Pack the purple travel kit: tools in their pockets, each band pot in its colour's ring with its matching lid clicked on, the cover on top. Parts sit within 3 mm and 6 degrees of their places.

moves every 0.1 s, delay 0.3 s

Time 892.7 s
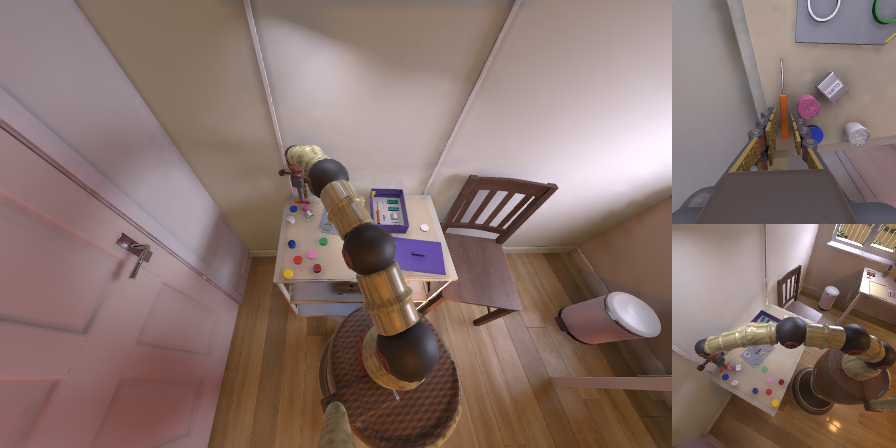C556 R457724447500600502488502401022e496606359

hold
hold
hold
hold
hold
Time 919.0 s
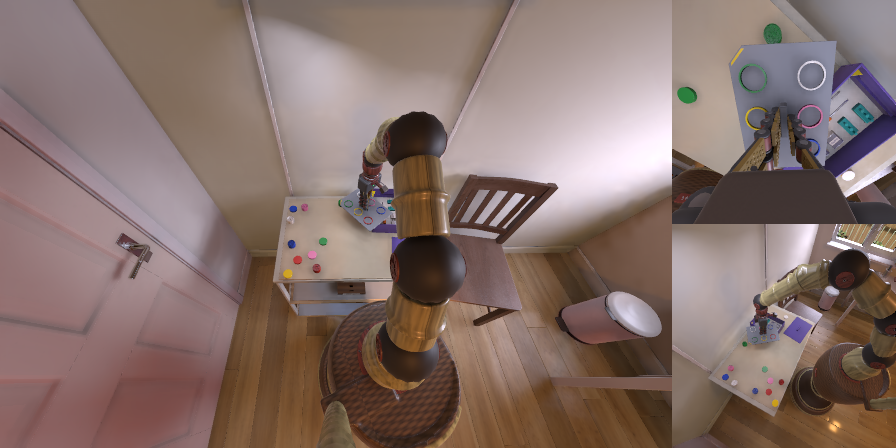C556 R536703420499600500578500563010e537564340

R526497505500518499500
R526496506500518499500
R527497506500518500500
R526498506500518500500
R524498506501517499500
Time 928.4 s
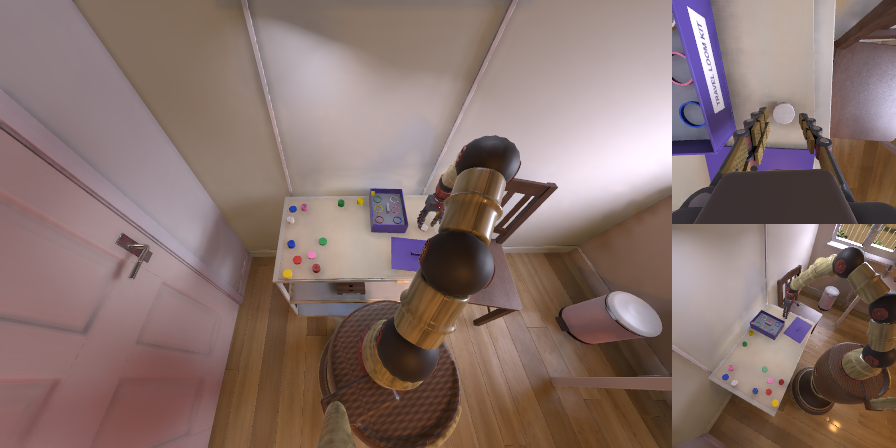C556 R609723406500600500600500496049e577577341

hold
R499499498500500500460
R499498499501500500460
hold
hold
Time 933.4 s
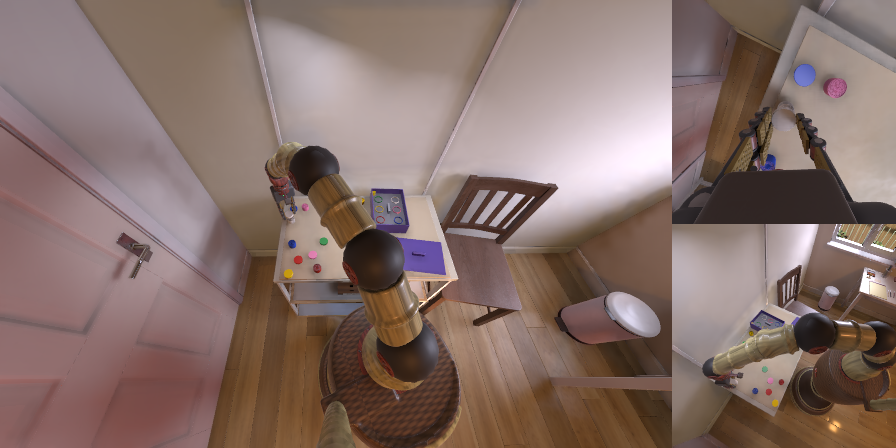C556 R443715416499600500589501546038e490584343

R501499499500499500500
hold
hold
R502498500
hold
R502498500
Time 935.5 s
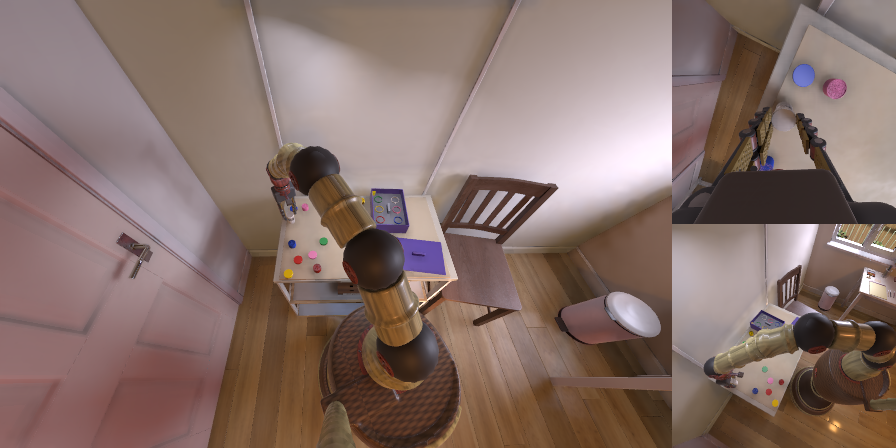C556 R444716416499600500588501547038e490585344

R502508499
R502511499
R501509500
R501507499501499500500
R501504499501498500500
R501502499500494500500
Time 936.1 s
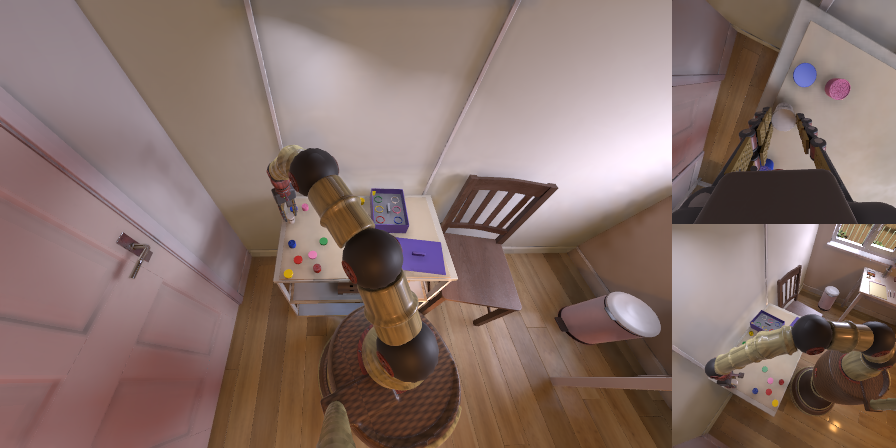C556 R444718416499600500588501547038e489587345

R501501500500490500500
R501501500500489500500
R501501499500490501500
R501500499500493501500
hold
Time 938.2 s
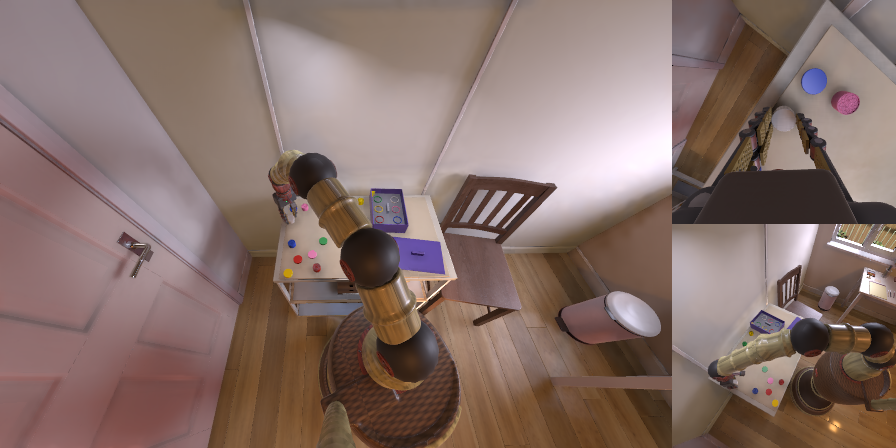C556 R443724418499600500578501562038e487591348

R502490498
R502487499
R502487499
R501491499
R501494499
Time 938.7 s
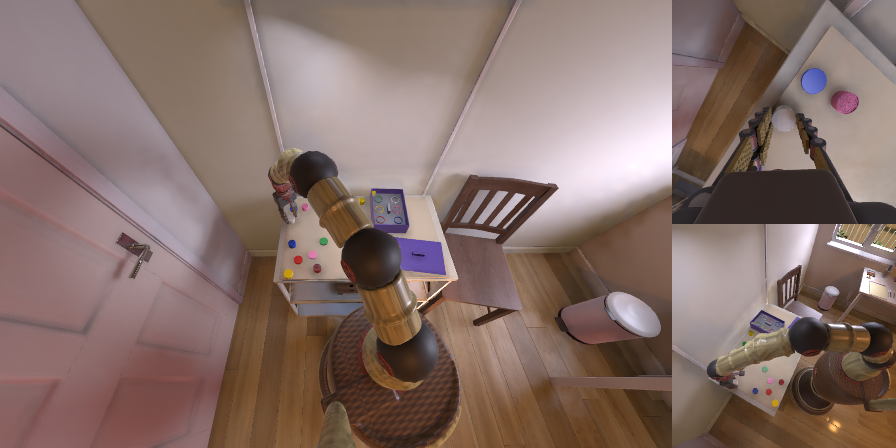C556 R444723416499600500578501562038e489588345

R501496499
hold
hold
hold
R501503499
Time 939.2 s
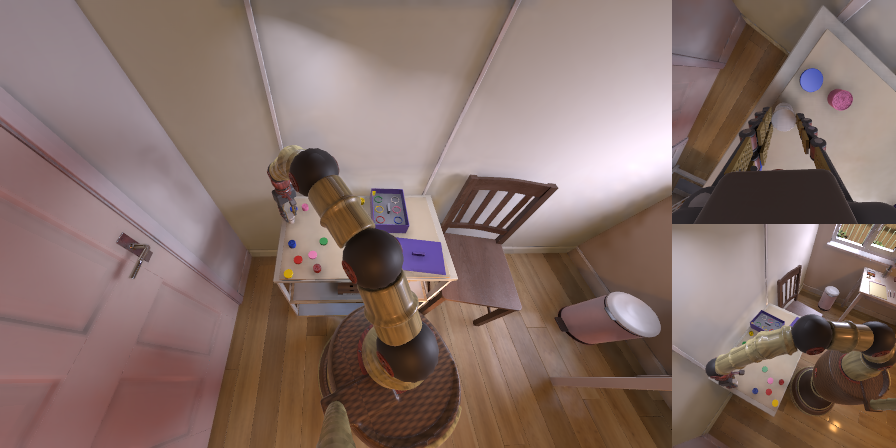C556 R444719416499600500578501562038e489586345

R501507499
R501507499500499500500
R501503500500497500500
R501501500500494500500
R502501499500491500500
R502501499500489500500
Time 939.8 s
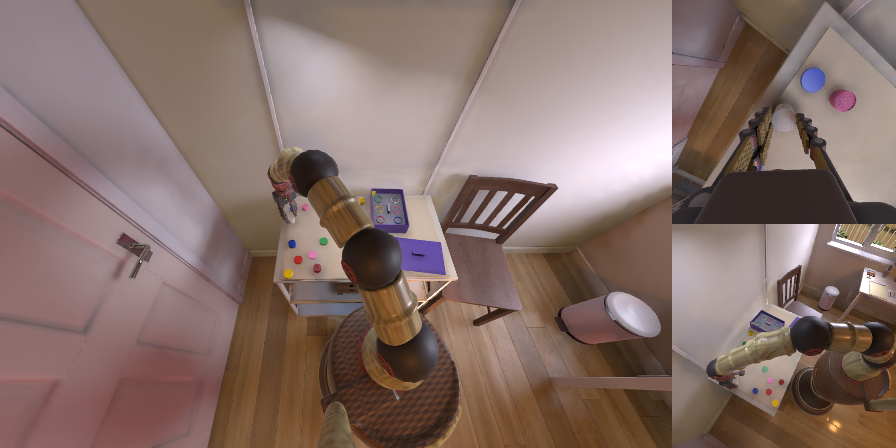C556 R444721416499600500578501562038e489588345

R501501499500489500500
R501499500500493500500
R501498500
hold
hold
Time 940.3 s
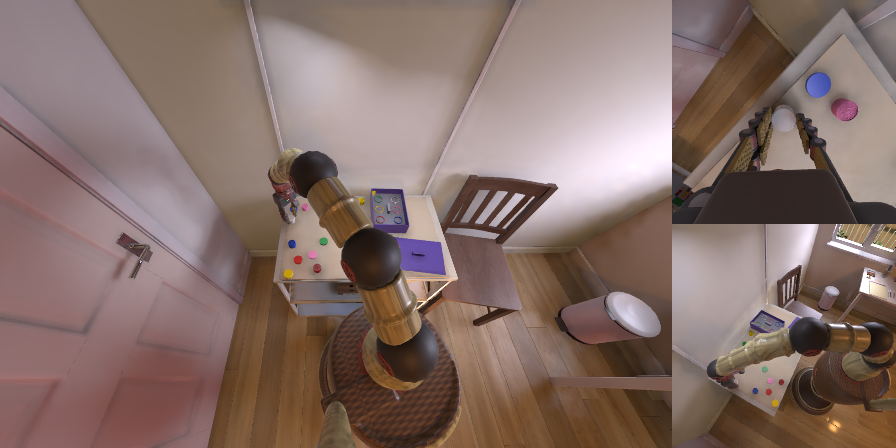C556 R444723416500600499567501575038e489589346

R501501499
R502505498
R502509498
R503512497
R503517496500500500500
R503520496
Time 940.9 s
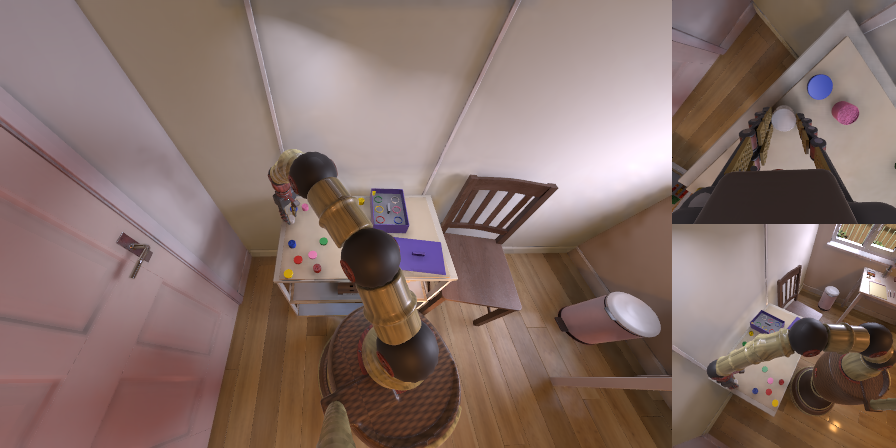C556 R444724416500600499565501576038e488590346

R504522496
R504523495
R504523495
R504522495
R503519495
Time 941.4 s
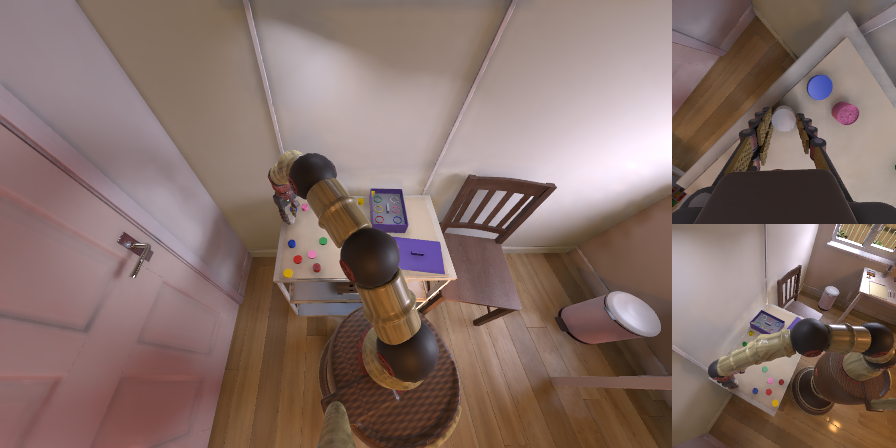C556 R443724419499600501565500576038e487591349

R503513496
R502505497
R502498498
R502493498
R502489498
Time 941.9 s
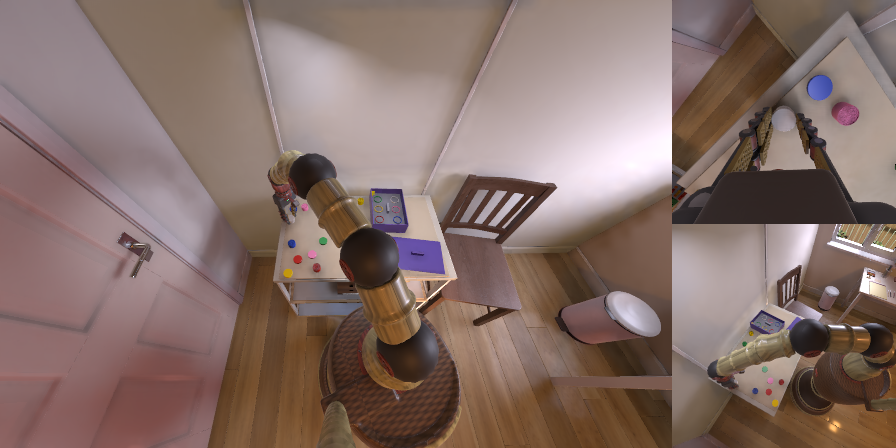C556 R443724418500600500565500576038e487591348

R502486498
R502487499
R502491499
R501494500
hold
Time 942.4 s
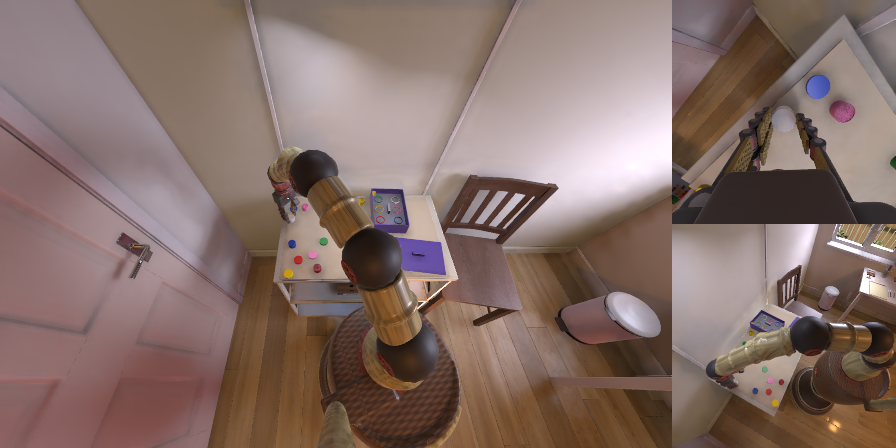C556 R444720416500600500565500576038e489588345

R501497499
hold
hold
hold
hold
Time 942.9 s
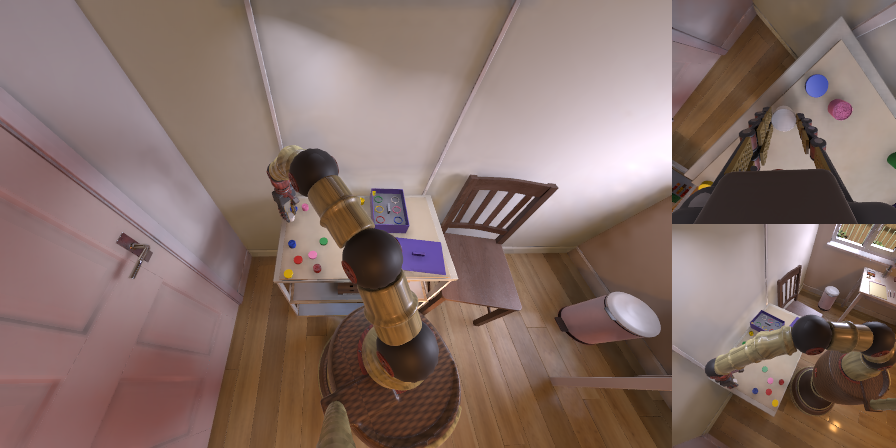C556 R444719416500600500565500576038e489587345

R502495500
R504491500
R511487502
R520485503
R531485506
R540488508
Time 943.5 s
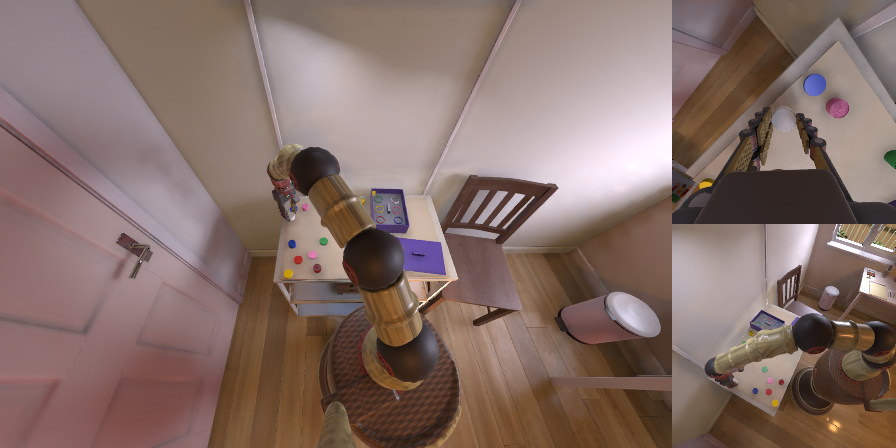C556 R445717416500600500565500576038e490585344

R547491508
R551492509
R553492510
R553493510
R552492510
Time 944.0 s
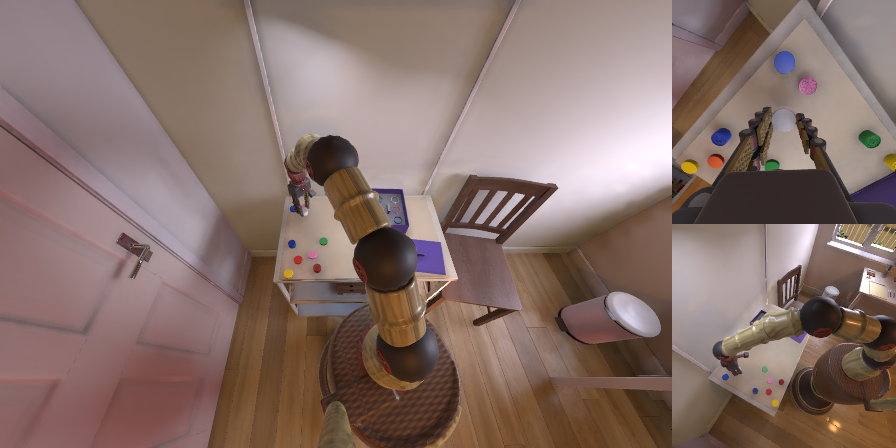C556 R461712420499600500565501576038e499579345

R552493509
R552493510
R553493510
R553493510
R552492510
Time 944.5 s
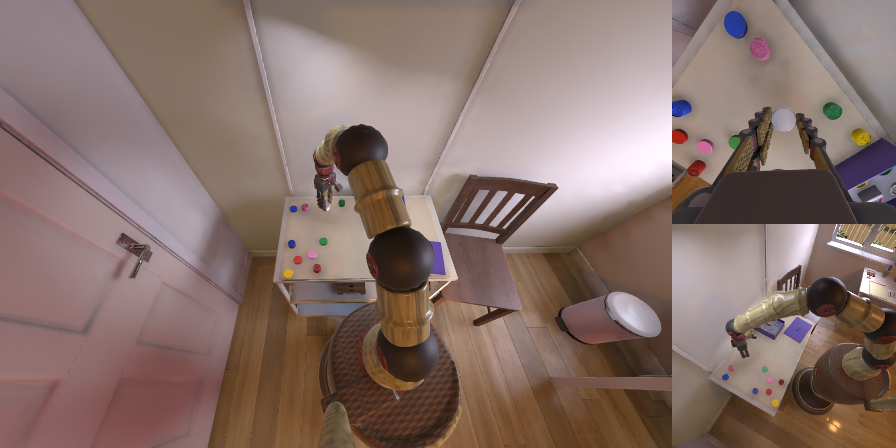C556 R491708426499600500565501576038e514574346

R551492509
R551492509
R551493509
R551493510
R551492510
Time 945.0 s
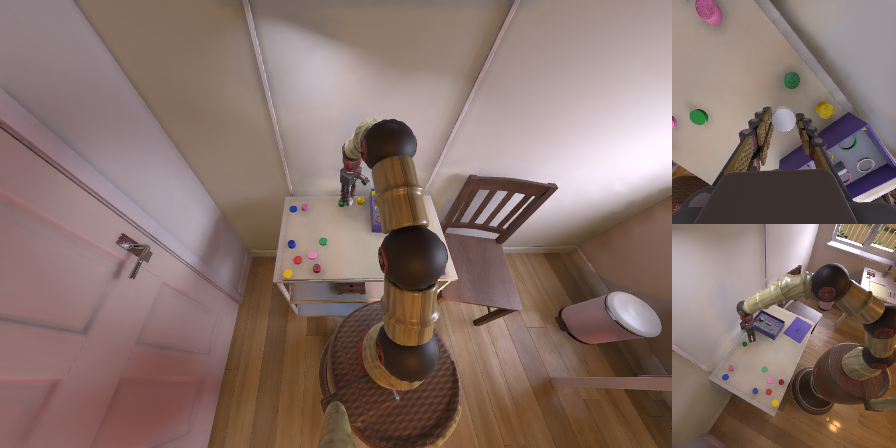C556 R518705431499600500565501576038e528572348

R551492509
R551493508
R551493509
R551494509
R550497509
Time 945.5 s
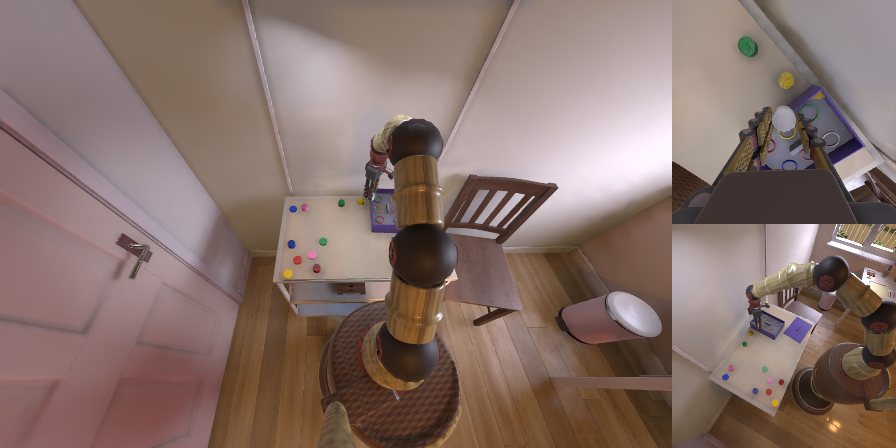C556 R543702436499600500565501576038e541573350

R545504508
R538510507
R525516504
R514519501
R505516499
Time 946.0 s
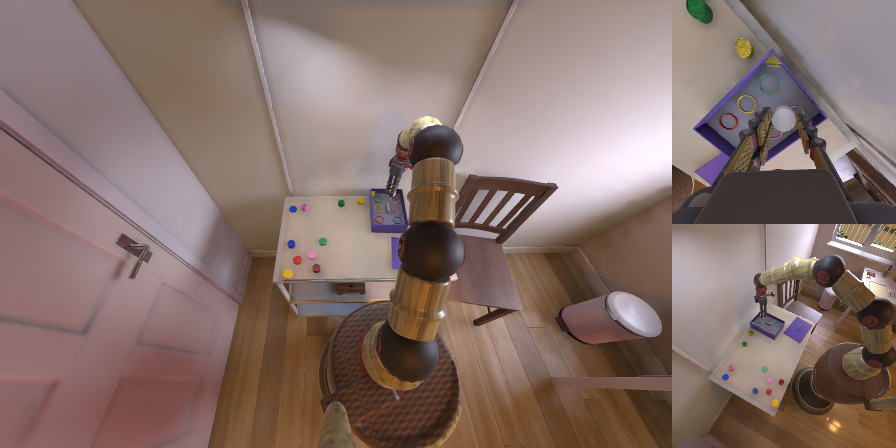C556 R572702442499600499565501576038e554578353

R501510499
R499504499
R499501499
R499499499
hold
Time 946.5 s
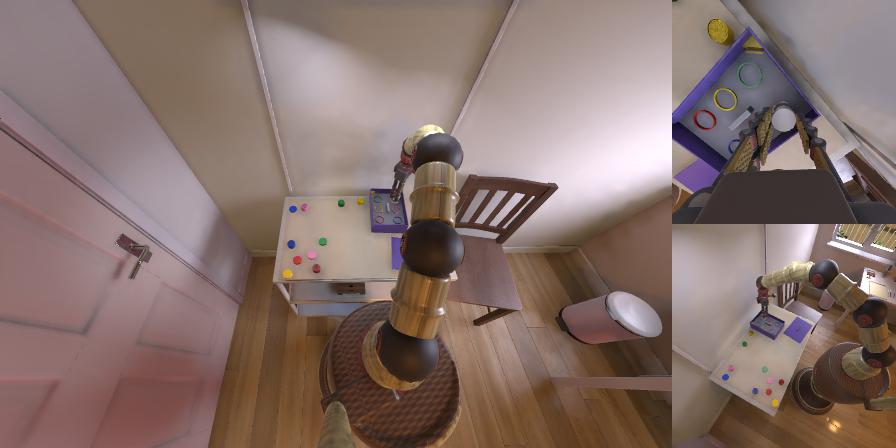C556 R577711443500600500565501576038e559585356

hold
hold
hold
R498498498
hold
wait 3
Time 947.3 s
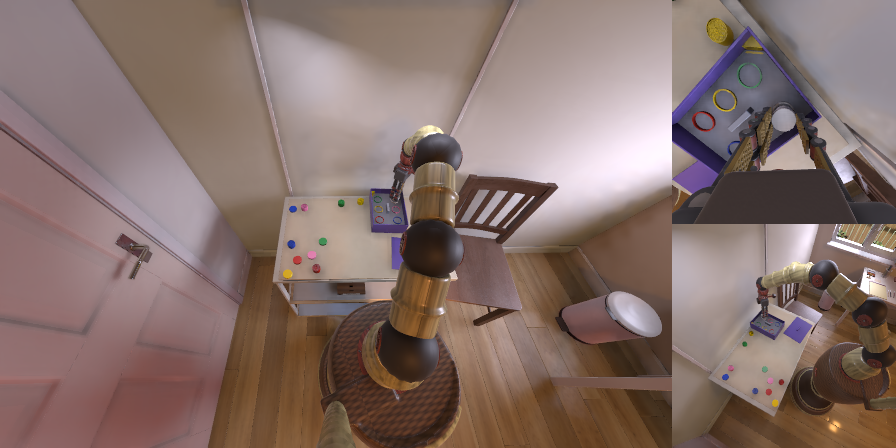C556 R577712443500600500565500576038e558586356

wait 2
R499499499
R499500499
R499502499
R500503498
R500503498
R500502498
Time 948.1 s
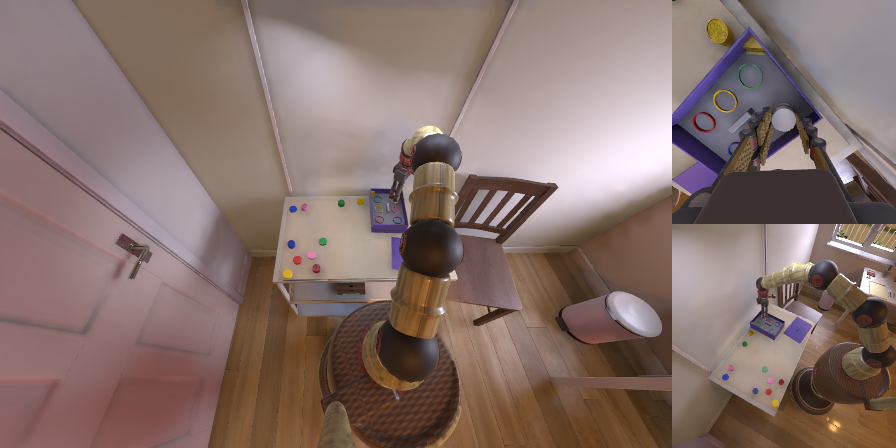C556 R577712443500600500565500576038e558586357

R499501499
R499501499
hold
hold
hold
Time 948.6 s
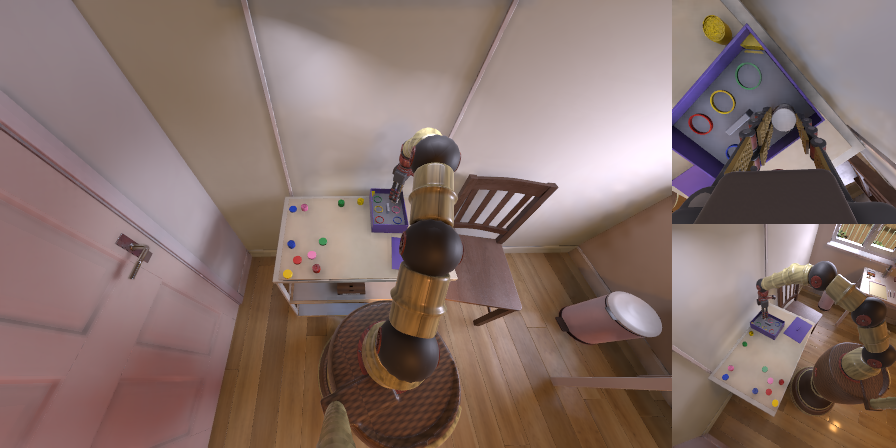C556 R577714443500600500565500576038e558587357

R500498498500500500510
R500498498500500500506
hold
hold
hold
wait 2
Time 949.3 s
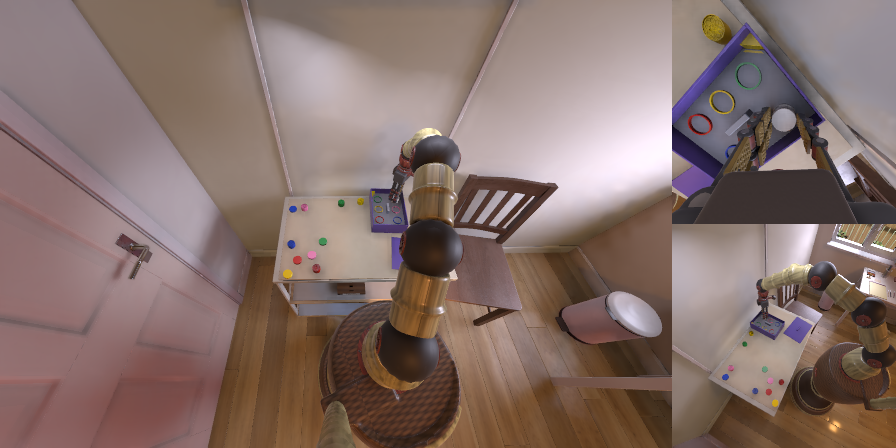C556 R577715443499600500565501576045e559587357

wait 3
R499493499
R497487499
R491480498501501500500
R483478497500501500505
R471481497500501500500
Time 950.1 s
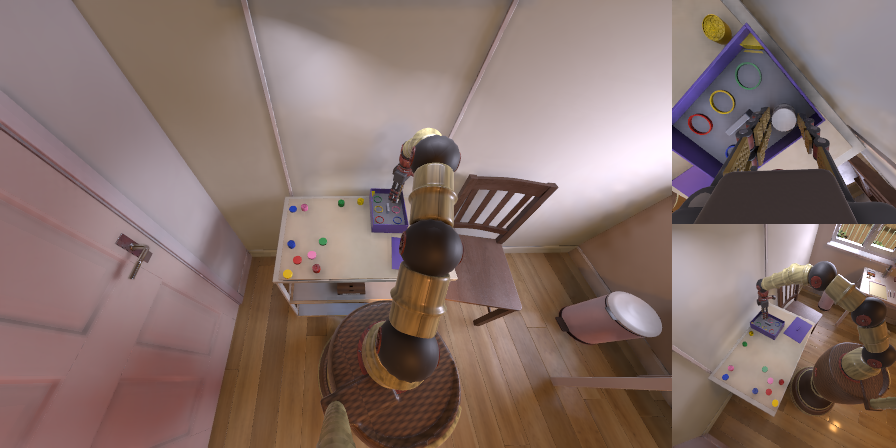C556 R577714443499600500565501576045e558587357

R459488497500501500500
R450495496500502500500
R446500495500502500500
R445502495500502500500
R445502495500502500500
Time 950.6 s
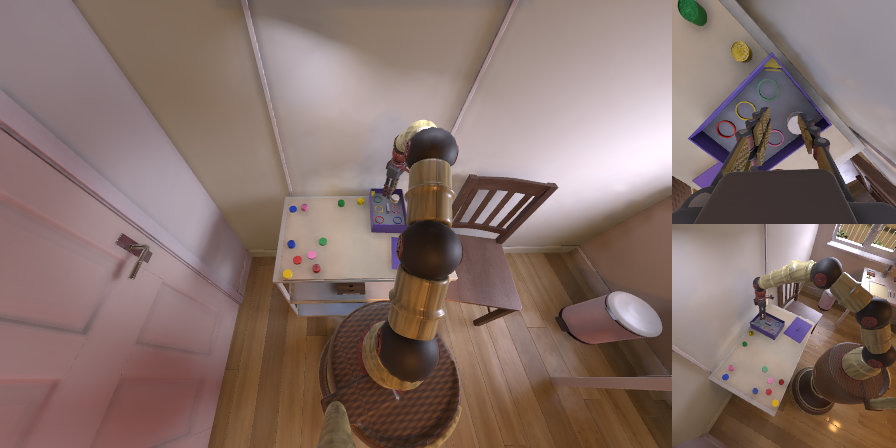C556 R565706443500600500566500575047e552580354

R446502495500502501500
R446503496500502501500
R445502496500502501500
R445502495500502500500
R445502495500502500500
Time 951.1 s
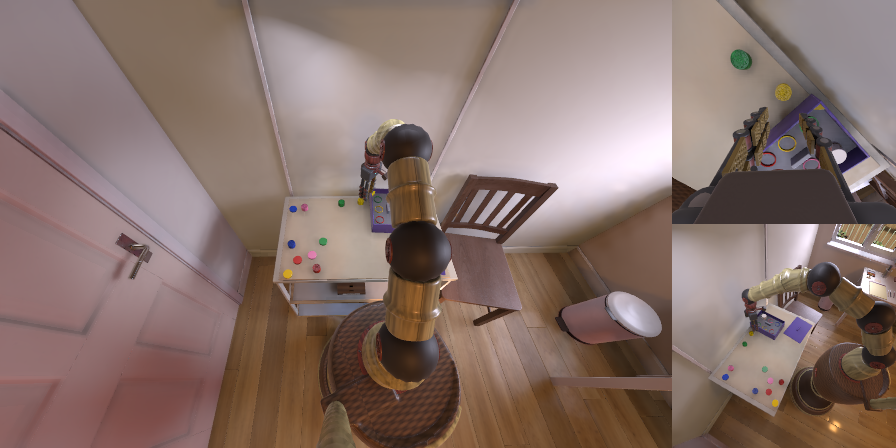C556 R537707441500600500569500572050e538578354

R445503495500502501500
R445503496500502501500
R446503495500502501500
R446503496
R446503495500502501500
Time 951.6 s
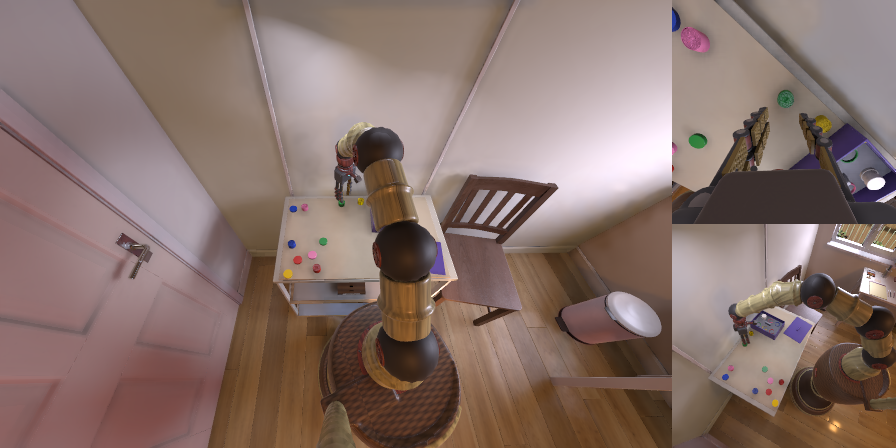C556 R510709439500600500572500570049e523580354

R446503495500502500500
R446502496500502500500
R446503496501502501500
R447503495501502501500
R451503495500502501500
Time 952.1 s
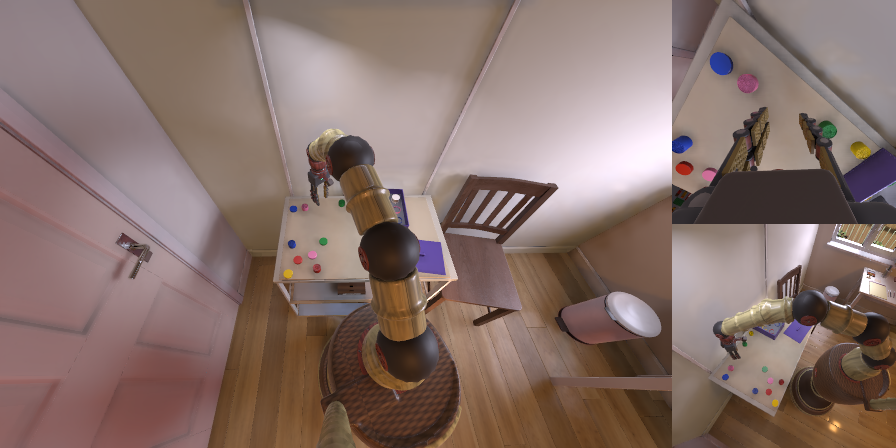C556 R481712437500600500574500567049e508586354

R457503497
R466507497500501501500
R475508498
R487509498
R497508499
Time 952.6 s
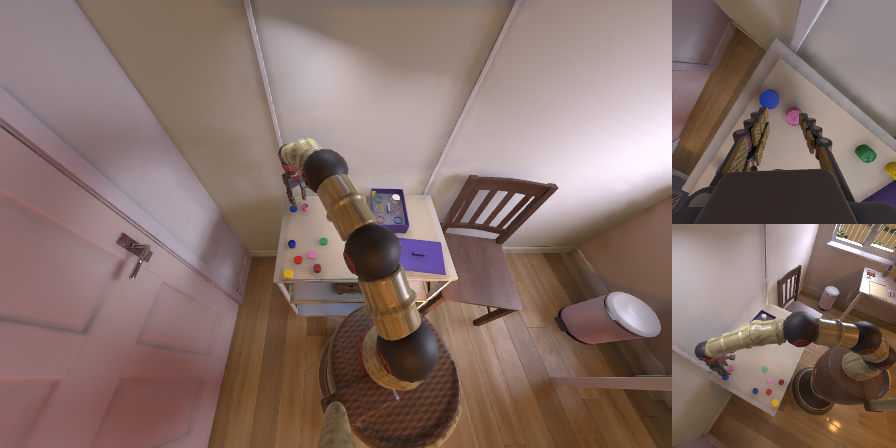C556 R454714436500600500577500564049e494595353

R501505500
hold
hold
hold
R502499499500501500500
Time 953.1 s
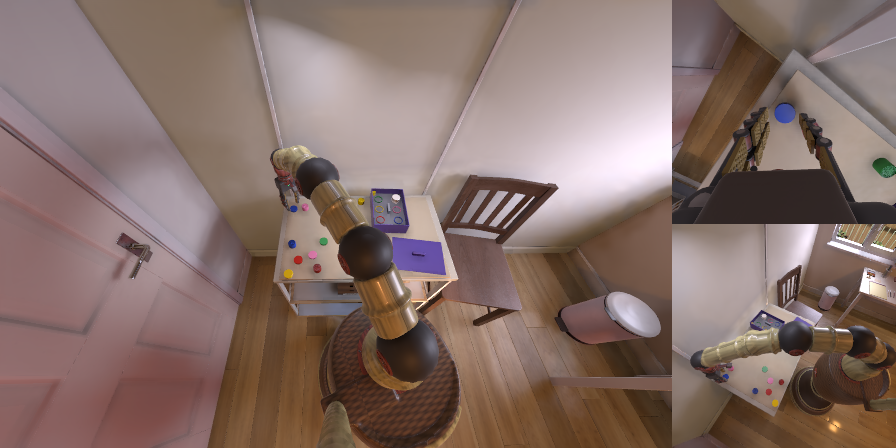C556 R444720435500600500577500564050e490600354

R502500499
R502503499
R502508499
R502513499
R502515499500500500460
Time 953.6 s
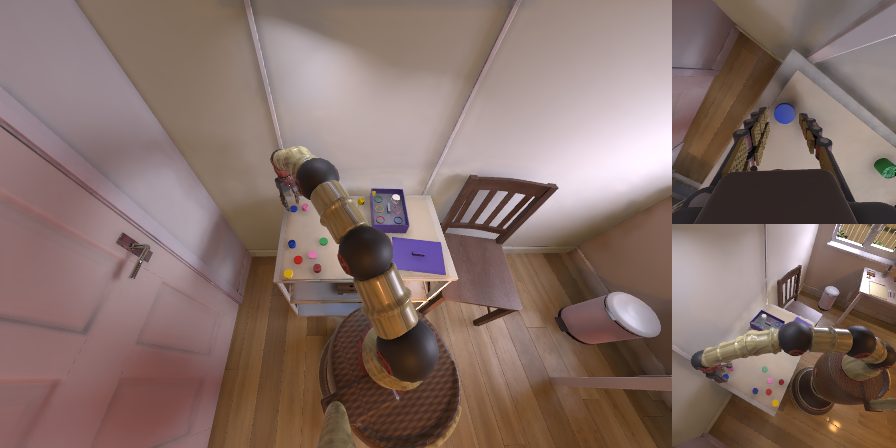C556 R444720435500600500578500563049e490601354

R501511499500500500460
R501507499501500500460
hold
R502499499500500501460
R502498499500500501460
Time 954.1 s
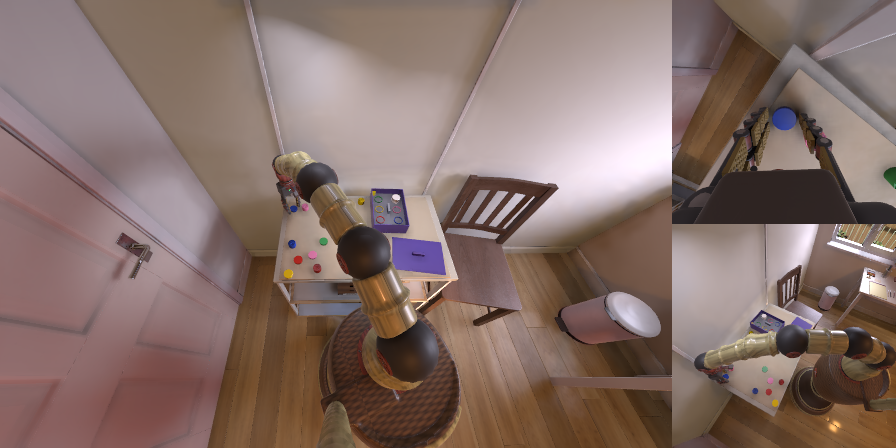C556 R445727435500600499578500563050e489605355

R502498499500500500490
R501498499500500500490
R500498499500500500490
R501498499
hold
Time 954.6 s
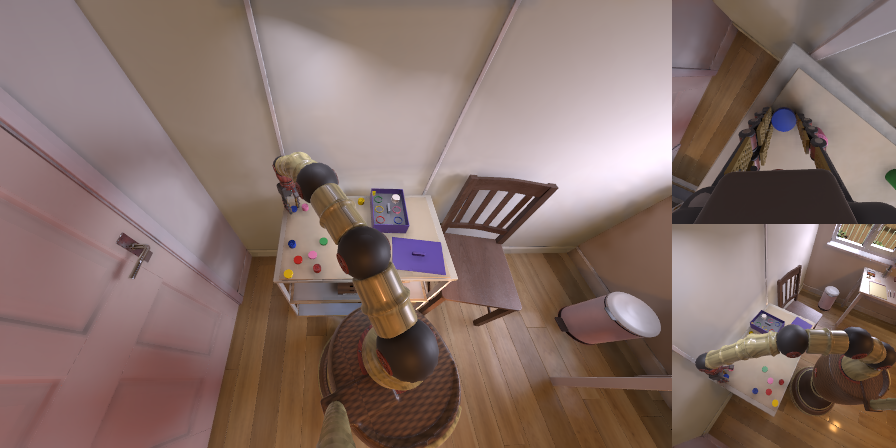C556 R445728435500600500578500563039e489605355

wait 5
R503498500
hold
hold
hold
R501495499
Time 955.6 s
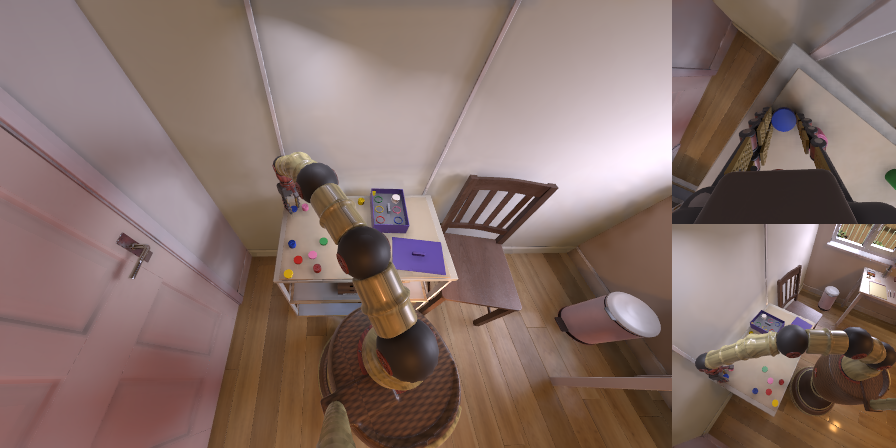C556 R445728435500600500578500563038e489605355

R501491498
R502484495
R503479490
R503475480
R503477468
R504482458
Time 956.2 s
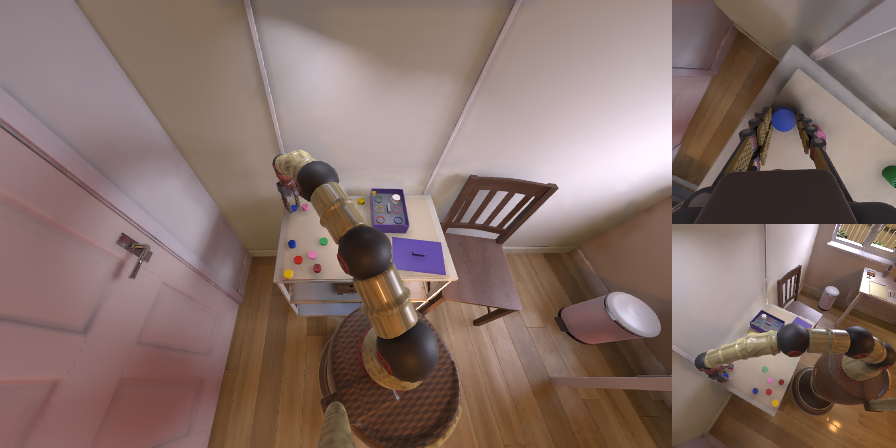C556 R445726435500600500578500563038e490603354

R504486453
R504490452
R504492451
R505493451
R505492452
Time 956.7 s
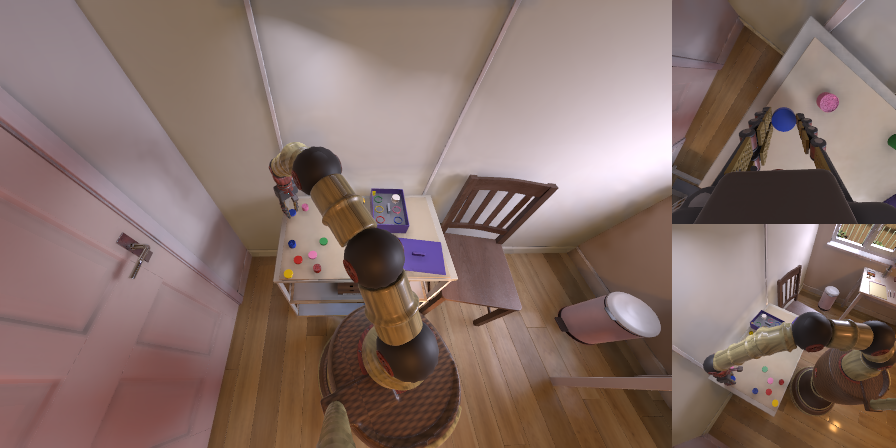C556 R446715418500600501578500563038e491584344

R505493455
R504495460
R504500467
R503504476499499500500
R502507486
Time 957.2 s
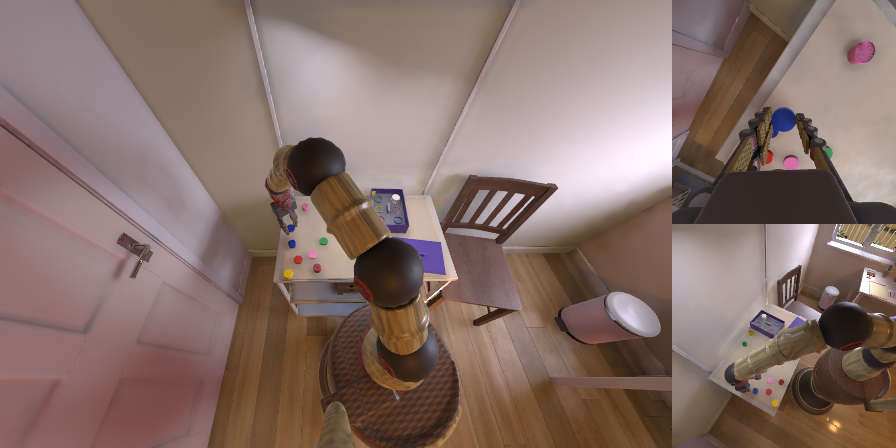C556 R448712393500600501578500563038e492570331

R501507495
R501505499
R502502500
hold
hold
